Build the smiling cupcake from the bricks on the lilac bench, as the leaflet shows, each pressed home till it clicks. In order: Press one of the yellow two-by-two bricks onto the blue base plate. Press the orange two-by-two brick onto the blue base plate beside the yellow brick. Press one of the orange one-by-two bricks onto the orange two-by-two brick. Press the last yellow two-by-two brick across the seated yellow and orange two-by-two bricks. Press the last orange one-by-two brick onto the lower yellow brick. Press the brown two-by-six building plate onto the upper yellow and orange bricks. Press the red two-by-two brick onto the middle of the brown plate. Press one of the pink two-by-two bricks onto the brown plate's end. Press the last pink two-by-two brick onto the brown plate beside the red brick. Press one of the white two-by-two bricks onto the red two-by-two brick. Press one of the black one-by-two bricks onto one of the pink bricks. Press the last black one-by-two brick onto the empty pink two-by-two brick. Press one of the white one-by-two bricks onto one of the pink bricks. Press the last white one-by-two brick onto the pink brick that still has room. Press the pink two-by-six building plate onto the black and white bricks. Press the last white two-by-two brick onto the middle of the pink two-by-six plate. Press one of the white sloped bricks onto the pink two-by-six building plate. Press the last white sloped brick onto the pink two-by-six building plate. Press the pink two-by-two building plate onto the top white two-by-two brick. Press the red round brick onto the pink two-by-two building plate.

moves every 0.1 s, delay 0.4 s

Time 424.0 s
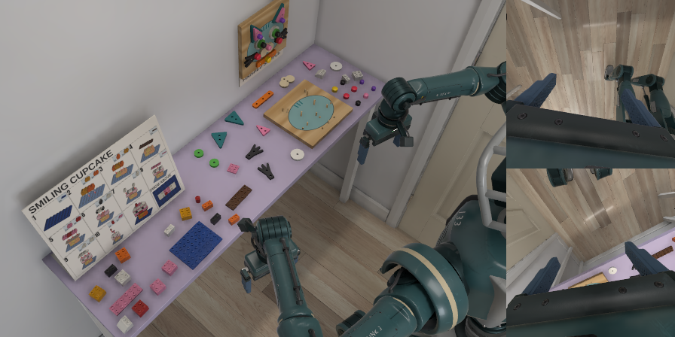C554 R586764457500600500414500450110e657718477 L512778375500600501586500550110e530714302

hold
B502501501
B507505504
B514510508
B521516512
B528521516
B533525519
B538529522
B542532525
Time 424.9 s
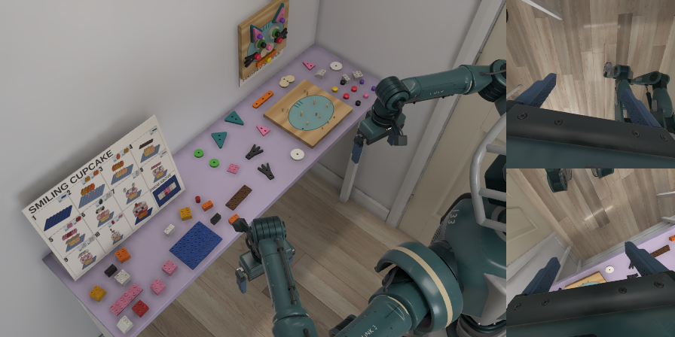C554 R580764458500600500414500448110e653718479 L507778374499600501586500552110e528714302

B546535527
B548537528
B550538529
B550539530
B550538530
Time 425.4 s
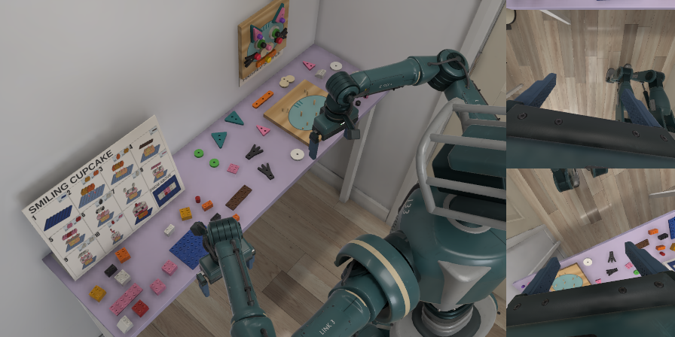C554 R550764462500600500419500442110e623718488 L484778373499600501581500558110e511714302

B549537528
B546535527
B542533525
B538530523
B534526520
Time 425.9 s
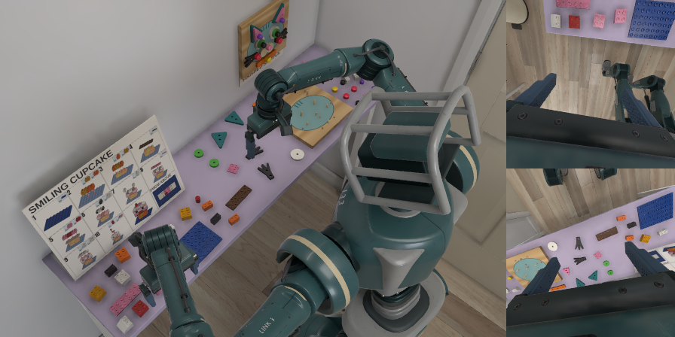C554 R508764463501600500426500433110e578718497 L452778368499600501574500567110e488714300

B529521516
B523516513
B515511509
B508506505
hold
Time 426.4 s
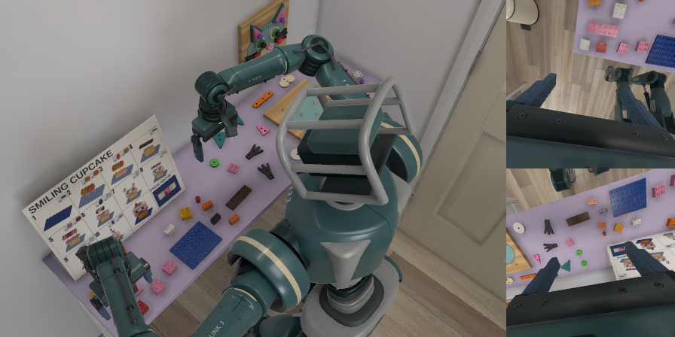C554 R475764461501600500432501427110e540718501 L428778361500600501568500573110e468714297

hold
hold
hold
hold
R508507499500501500460 L504502511500507500460
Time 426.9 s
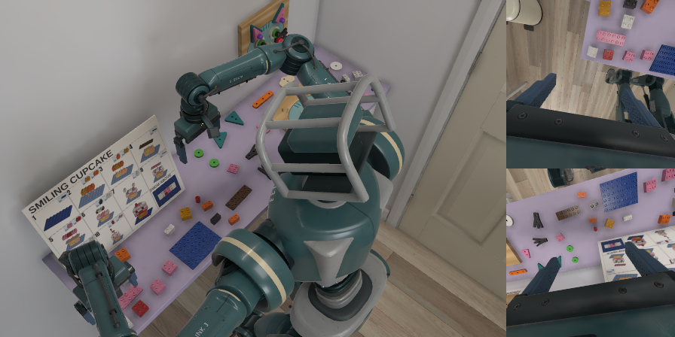C554 R467764460501600500434500425110e528718502 L422778359499600501566500575110e462714296

R516514497500502500460 L507504522500513500460
R517519497500502500460 L508506525500516500460
R515521498500502500460 L508507524500516500460
R514522498500502500463 L508508524500516500461
R514522498500502500500 L507508524500516500500
R513523497 L507508524500516499500e467574522
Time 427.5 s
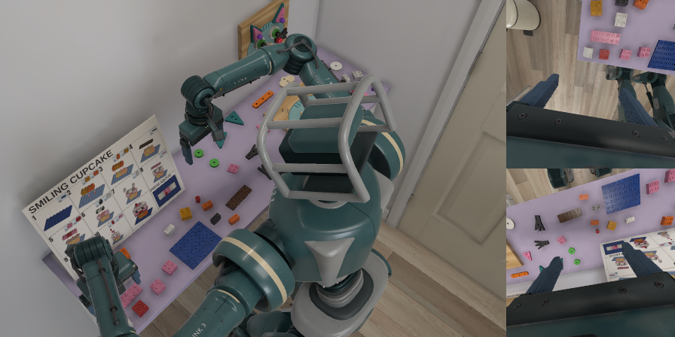C554 R470767460500600500433500426096e530719503 L424779364499600501573500568098e458717297

R514527497500502500500 L508511526500517499500e470581532
R515529498 L509512530500519500500e475558537
R516531498499502500500 L510513531500520501500e481534535
R518538497499503500500 L512516537500525500500e481523537
R522548496500503500500 L515523545500532499500e480517543
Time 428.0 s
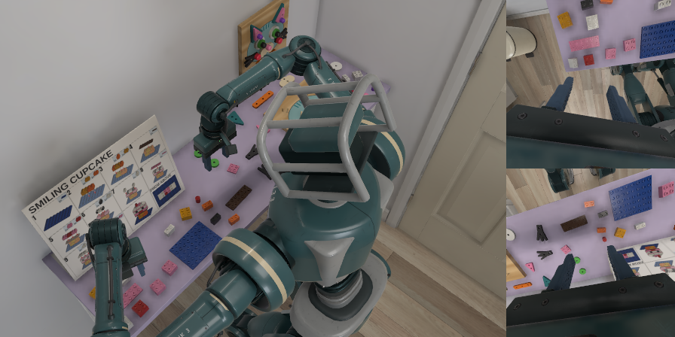C554 R477777459500600500430500428055e534725508 L427782375500600500589500546057e443741304

R524555496500503500500 L517526551500535500500e480510546
R525555496500503500500 L517528552501536500500e483503546
R521545496500502500500 L517529550501536500500e488507547
R515532497500502500500 L516530549500535500500e493514549
R508518498 L516530550500535499500
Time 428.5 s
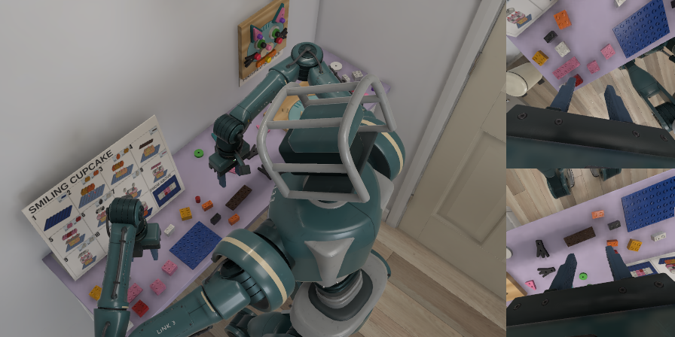C554 R486795457500600500427500431050e538734512 L433790393500600500600500507050e431762325

L517531551501535499500
R501501500 L517531551501534500500
L516531550501533500500
L514525543501528500500
L510519532501520500500
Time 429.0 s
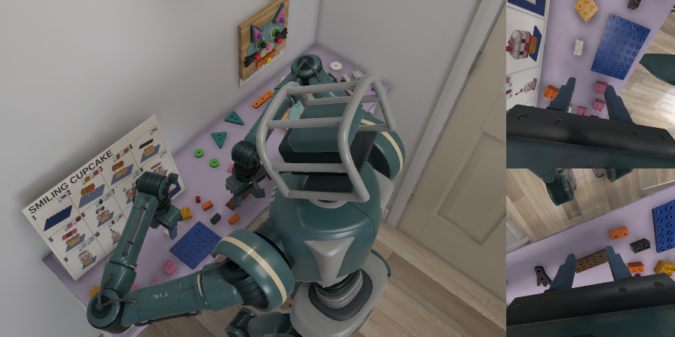C554 R497819455500600500424500435050e540745513 L442807423500600499578499438050e425767352

L506511518501511500500
hold
hold
hold
hold
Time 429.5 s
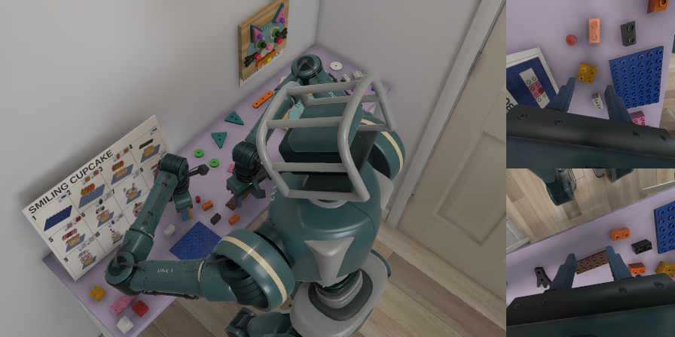C554 R497820455500600500424500435050e540745513 L450820447500600500535500406050e430773375

L500510500
L501519501500500499500
L501519500
L501513500500500500460
L500507500500500500460
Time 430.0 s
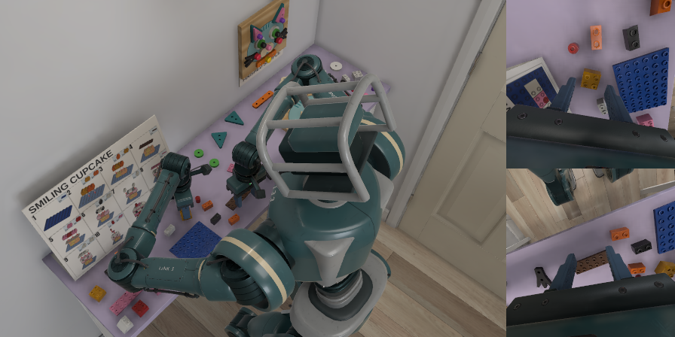C554 R497820455500600500424500435050e540745513 L450822449500600500532500405050e430774376

L500503500500500500460
L500500500500500500464
hold
hold
L500498500
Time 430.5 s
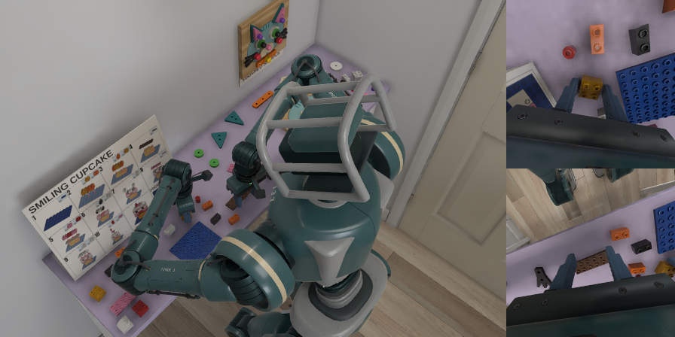C554 R497820455500600500424500435050e540745513 L451829449500600500532500405036e431777376

L501489497500498500500
L502480491500495500500
L505477474500486500500
L509481457500476500500
L512493447499470500500
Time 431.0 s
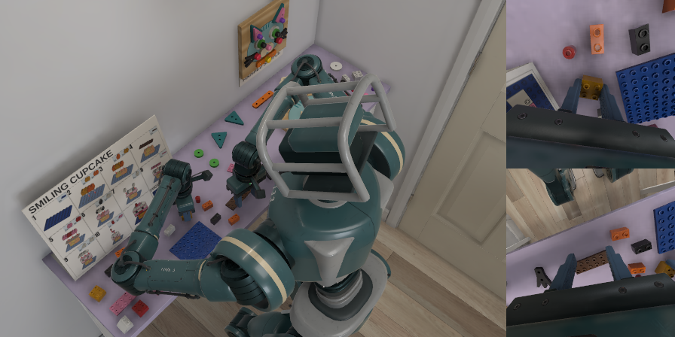C554 R497820455500600500424500435050e540745513 L451829449500600500532500405030e431777376

L512504447499470500500
L509512459499477500500
L506514474499486499500
L503510488500493499500
hold
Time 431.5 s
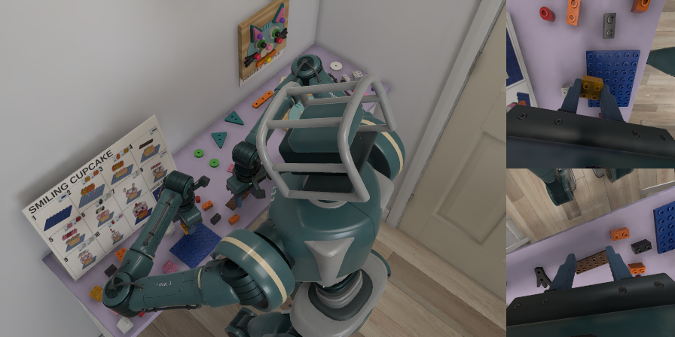C554 R497820455500600500424500435050e540745513 L454820432500600501560501420030e429776362

L500500500
hold
hold
L500503501
L500506501
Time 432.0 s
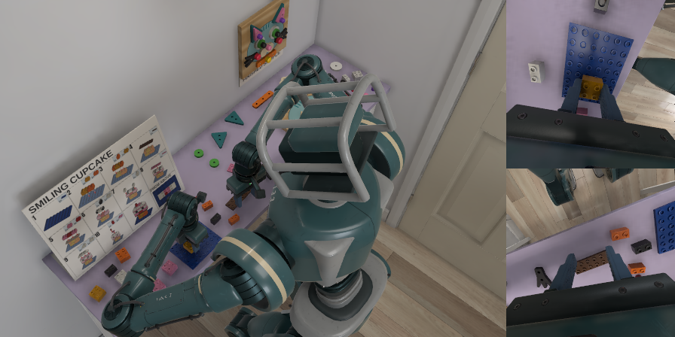C554 R497820455500600500424500435050e540745513 L457825420500600500577500437030e430778350

L501506501
L501505501
L500508500
L500512499499499500500
L500513499
L500512499499500500500
hold
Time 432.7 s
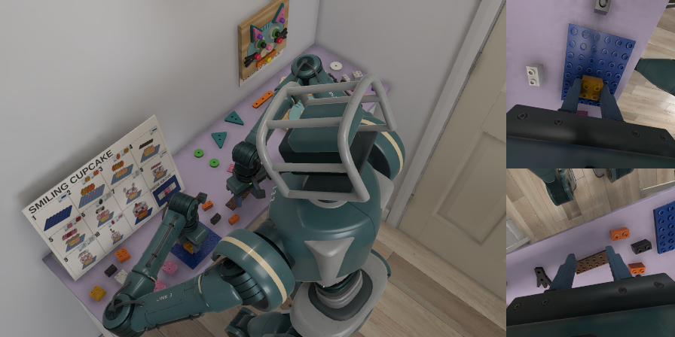C554 R497820455500600500424500435050e540745513 L457827420500600500577500437031e431779350

hold
L500504500
L500500500499500500517
hold
L500499499
hold
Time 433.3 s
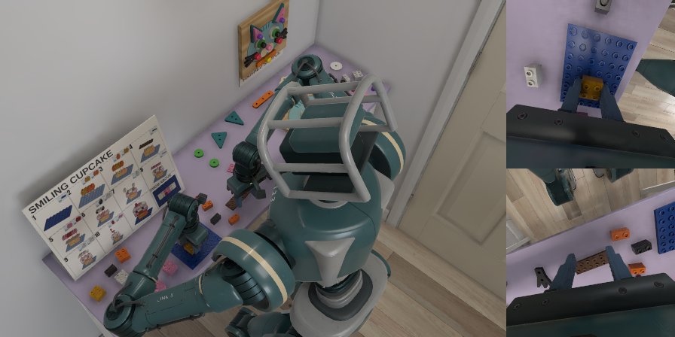C554 R498820455500600500424500435050e540745513 L457828420500600500578500437031e431779350

L499498500
R500500500 L497489500500498500500
L492478499500494500500
L477473498500483500500
L462474496500471500496e493481487
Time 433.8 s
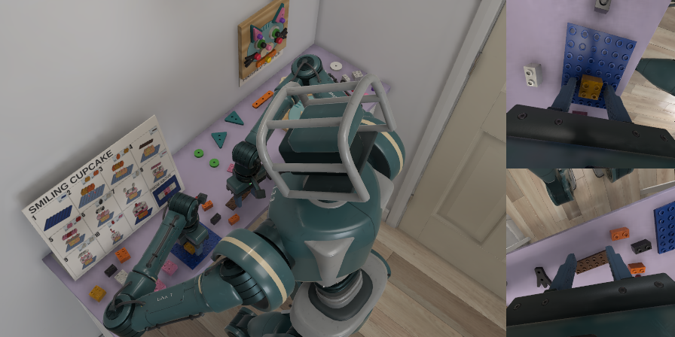C554 R497820455500600500424500435050e540745513 L457828420500600499578499437048e431779350

L453484494500463500500
L450495494500460500500
L450505494500459501500
L450509494500459501500
L450512493500460501500
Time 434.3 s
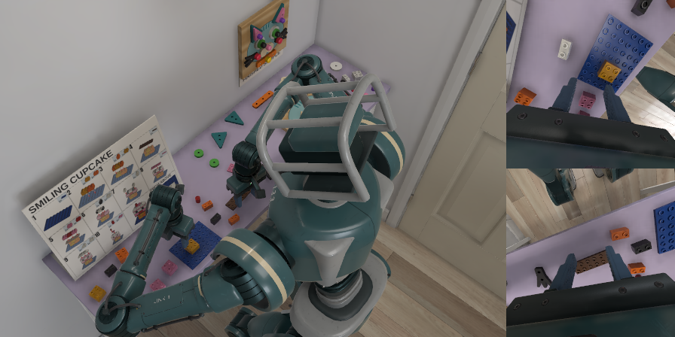C554 R497819455500600500424500435050e540745513 L445816419501600500594499465044e428773347

L451511494500462501500
L460509495500470501500
L473505497500480501500
L487502499500490500500
L496500500
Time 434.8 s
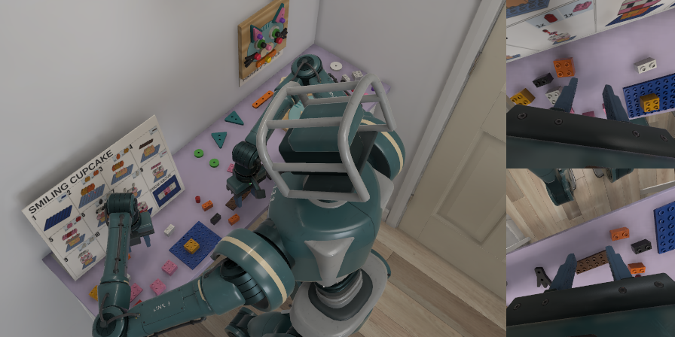C554 R497819455500600500424500435050e540745513 L418820415501600500592499539044e429771341

hold
hold
hold
hold
hold
L501501500
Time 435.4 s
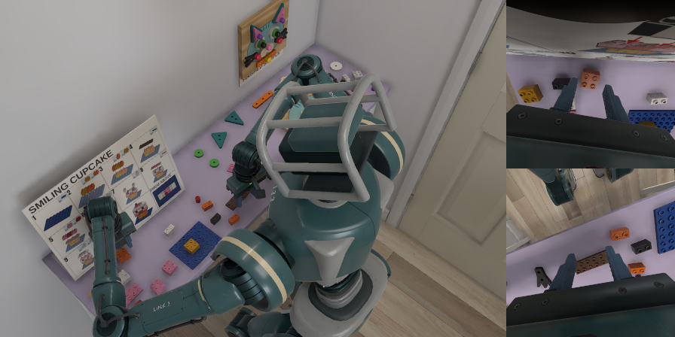C554 R497819455500600500424500435050e540745513 L408821414501600500579499561044e429771341

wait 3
L499509500
L498518500500500501500
L498519500
L499513500500500500460
L500507499500500500460
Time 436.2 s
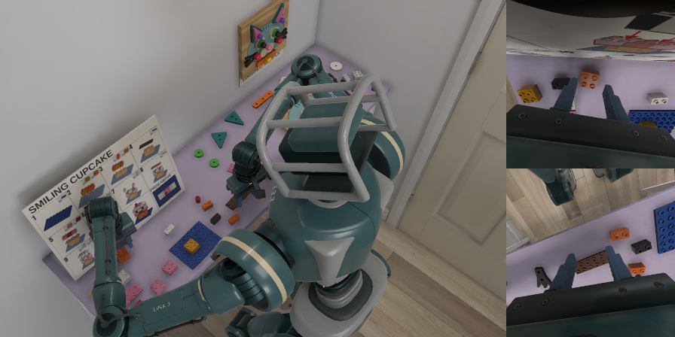C554 R497819455500600500424500435050e540745513 L408822414501600500579499561044e429771341

L500503500500500500460
L500500500
L501498500500501500500
L506490501500504500500
L513480503500509500500
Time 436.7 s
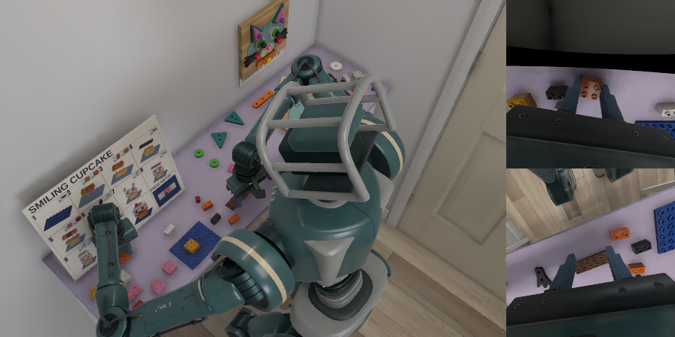C554 R497819455500600500424500435050e540745513 L408829414500600500579500561031e430774342

L529475508500520500500
L545477511500530500500
L553483513500537500500
L554489513500539499500e497500514
L555494512499540499500
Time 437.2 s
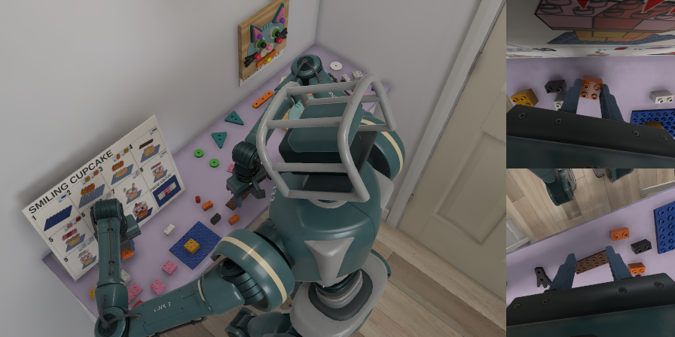C554 R497820455500600500424500435050e540745513 L412823415500600500585500553030e429773341

L555497513499540499500
L555501513500539499500
L552505512500537499500
L542508509500528500500
L528509507500518500500
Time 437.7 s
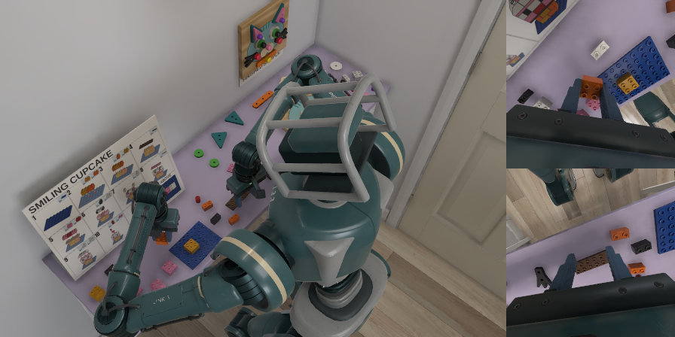C554 R497820455500600500424500435050e540745513 L437817421499600500600501493030e428773347

L514507503500509499500
L504503501500503499500
hold
hold
hold
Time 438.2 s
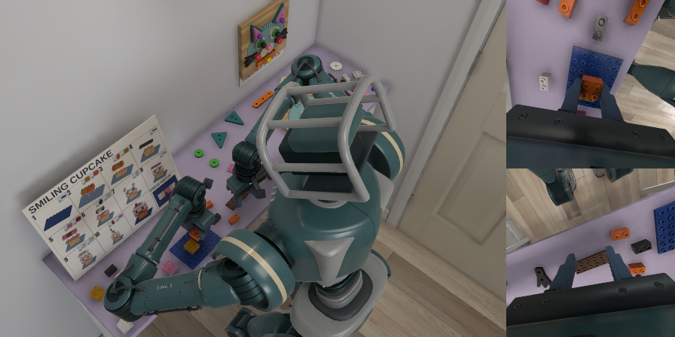C554 R497819455500600500424500435050e540745513 L462820427499600500578500438030e430778360

hold
hold
L499500500
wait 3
L500506499
L501512499
L500515499
L499513499
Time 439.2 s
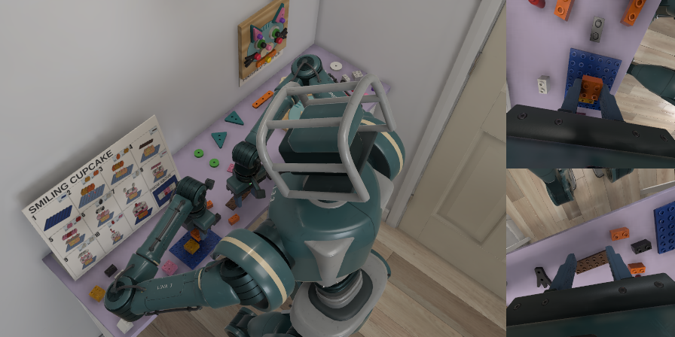C554 R497820455500600500424500435050e540745513 L462820427500600500578500437030e430778360

L499509498
L500506499
L500508500
L500510500
L500510500
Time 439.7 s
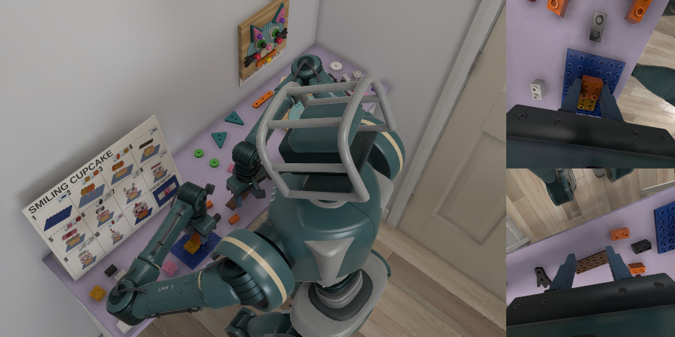C554 R497820455500600500424500435050e540745513 L462826426500600500578500437030e431780359

hold
L500508500499500499500
hold
hold
L500504500
L500501500499500499520
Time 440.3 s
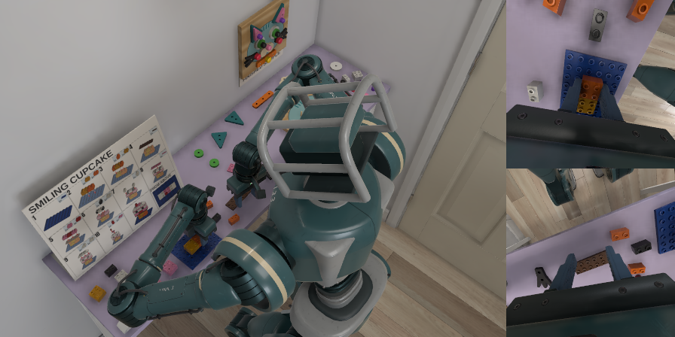C554 R498820455500600500424500435050e540745513 L462828426500600500578500437031e431781358

hold
L500500500
L500499500500500500500
hold
L500500500
hold
L500499500
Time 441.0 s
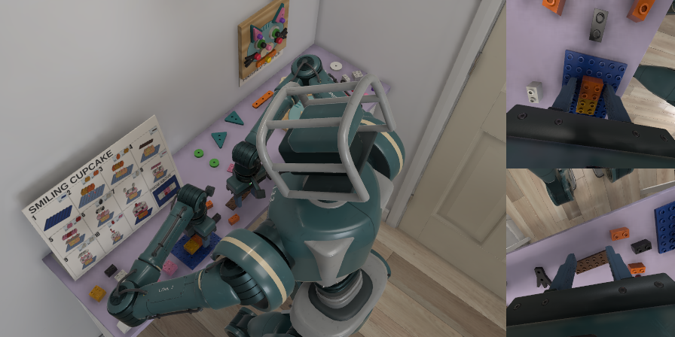C554 R497820455500600500424500435050e540745513 L462828426501600499578499437050e431781359

R499500499 L499495500
R496501495 L496486498
R491502489 L489478493
R483503481 L473474483500498500500
R478504476 L457476473500497500500
R481504478 L447485468500497500500
R487503485 L445494466500497500500
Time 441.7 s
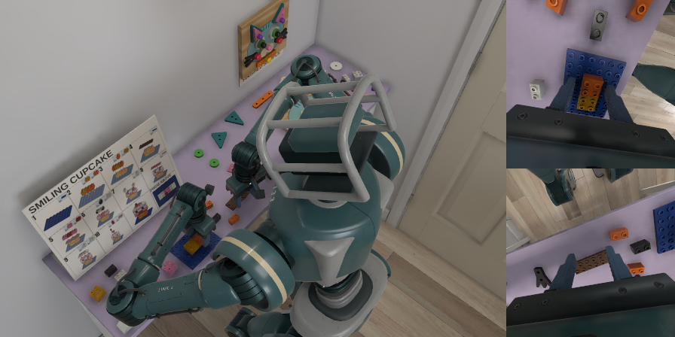C554 R497819455500600500424500435050e539746513 L462826426500600499578499437050e431780358

L444501466500497500500
R498500498 L444505466500497500500
L444508466500496500500
R500500500 L444510465500496501500
L444510465500497501500
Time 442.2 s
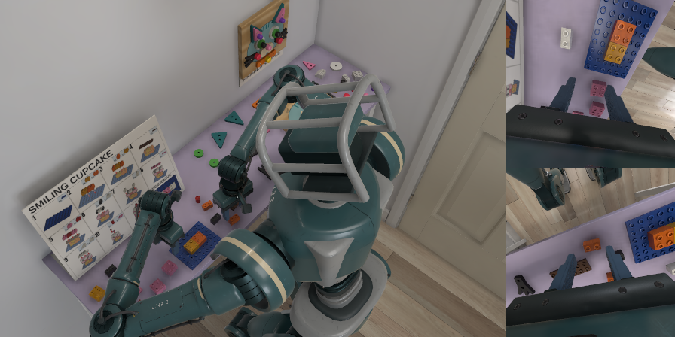C554 R488821444500600500424500435050e527748505 L439815412500600500580499441050e428768338

L447510467500497501500
L457507474
L469504482500498500500
L484502491
hold
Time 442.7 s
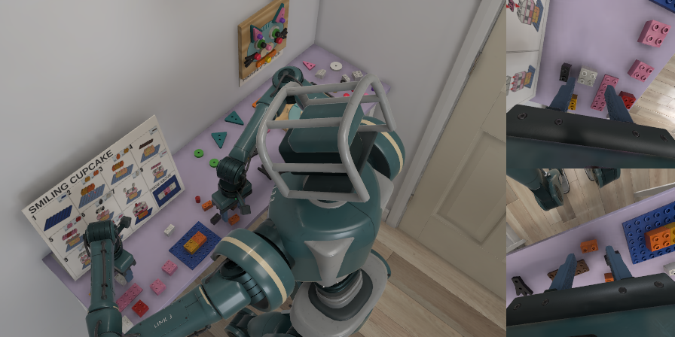C554 R487821444500600500424500435050e527749505 L412819395500600500584500445050e432760322

hold
L501500500
R500502500
R501512500500499500500
R501521500
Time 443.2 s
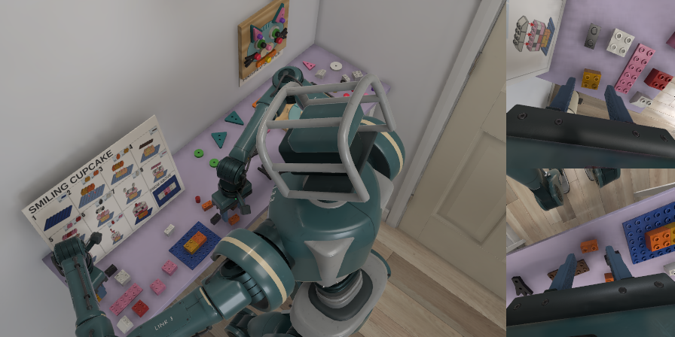C554 R487821444500600500424500435050e527749505 L395821385501600500586499448050e433759320

R501520500
R501514500500499500460
R500507500500500500460
R500503500500500500460
R500500500500500500462
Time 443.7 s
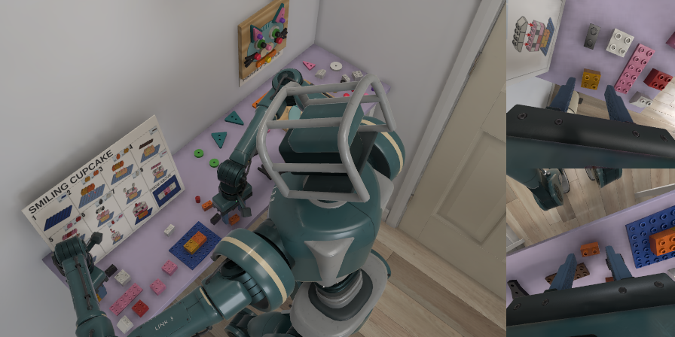C554 R488826444500600500425500434050e527751504 L395821385500600500586500448050e433758320

hold
hold
R499498500
R498491499500503500500
R495482497500508500500
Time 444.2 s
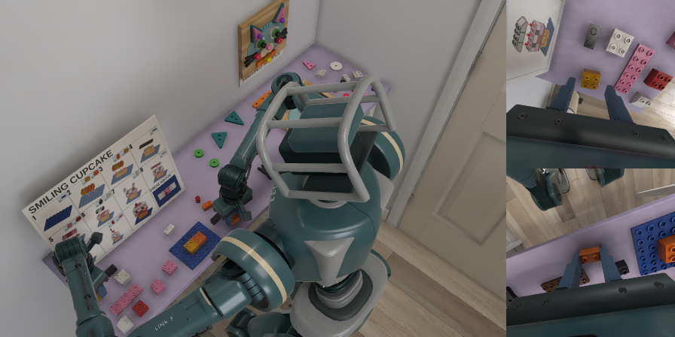C554 R488830444500600500425500434030e527753504 L395821385500600500586500448050e433758320

R487476491500520500500
R479475486500533500500e484490488
R476480483500540500500
R475486483499541500500 L500500500
R475492483499542501500
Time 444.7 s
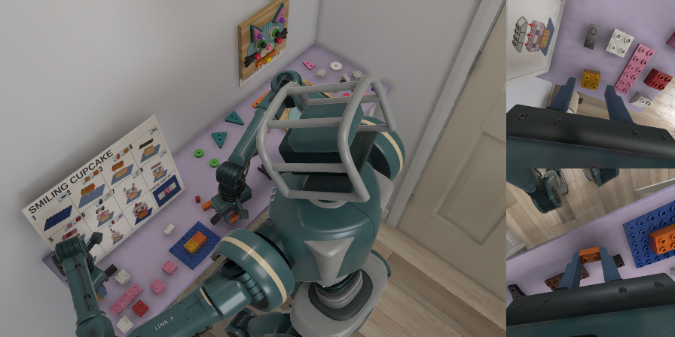C554 R487826443500600500421500438030e526752504 L395821385500600500586500448050e433758320

R475497484500543501500
R475501483500543500500
R476505484500540500500
R481508487500531500500
R488509492500520501500
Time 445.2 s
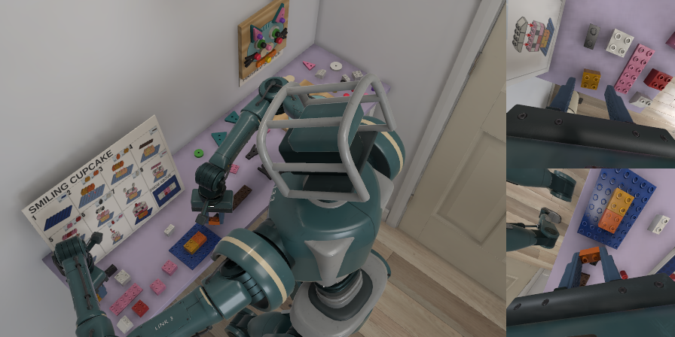C554 R473817434500600500401500512030e517750495 L395821385500600500586500448050e433758320

R494506496500509501500
hold
hold
R500500500500500500500
R501501501
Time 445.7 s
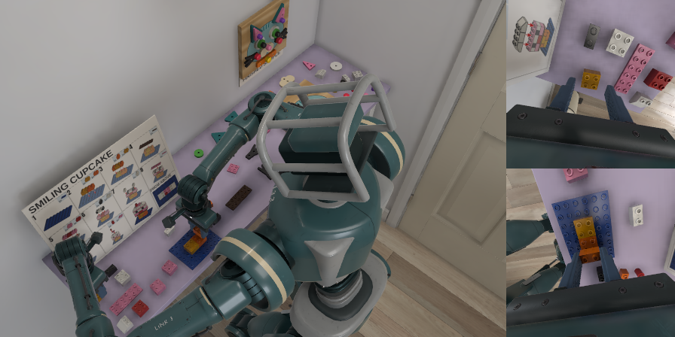C554 R463820428500600500422500563030e510754485 L395821385500600500586500448050e433758320

R502502501
R503504501
R503505500
R501505500
R500504500
R500504500
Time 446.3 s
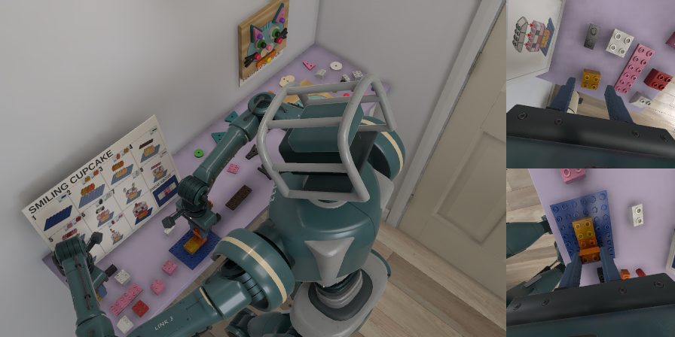C554 R464821428500600500423499563030e510754485 L395821385500600500586500448050e433758320

R500506500
R500509501
R500510501
hold
hold
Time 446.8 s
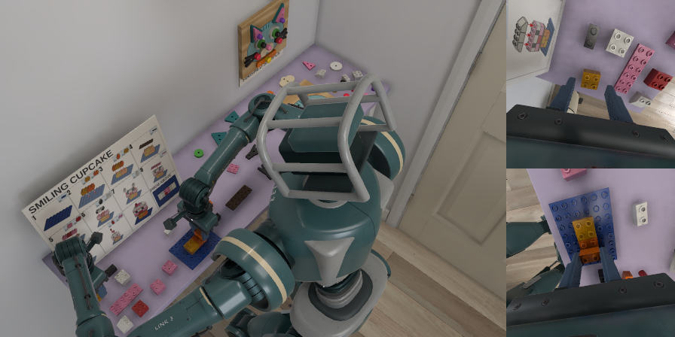C554 R464823428500600500423500563030e510755485 L395821385500600500586500448050e433758320

hold
R500504501
R500499501500500500500
R500497501
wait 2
R500501500
